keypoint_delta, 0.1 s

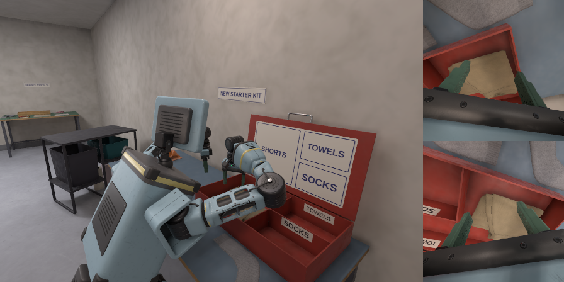R 117 473 958, 2 100 6, -93 0 37, 80. L -29 472 1155, 8 100 0, -9 1 100, 80. Base. Camera 1561, 0 26 97, 100 -1 0

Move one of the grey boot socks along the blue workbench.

R497483491501498484507499516 L493482497486499504517499501 B500500500
